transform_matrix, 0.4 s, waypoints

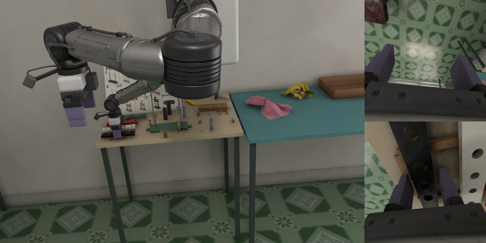R 449 -421 784, 0 0 -100, 0 -100 0, 45. L 341 420 1289, 0 0 -100, 0 -100 0, 94. Base. Camera 95 1198 1628, 1 -89 -45, -100 3 -8
right matrix: 1.000 -0.004 0.001 0.449 -0.004 -1.000 0.002 -0.421 0.001 -0.002 -1.000 0.784; gripper: 0.045
left matrix: 1.000 0.000 0.000 0.341 0.000 -1.000 0.000 0.420 0.000 0.000 -1.000 1.289; gripper: 0.094
base: 0.000 0.000 0.000

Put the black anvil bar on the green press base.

right matrix: 1.000 -0.004 0.002 0.448 -0.004 -1.000 -0.002 -0.421 0.002 0.002 -1.000 0.783; gripper: 0.005
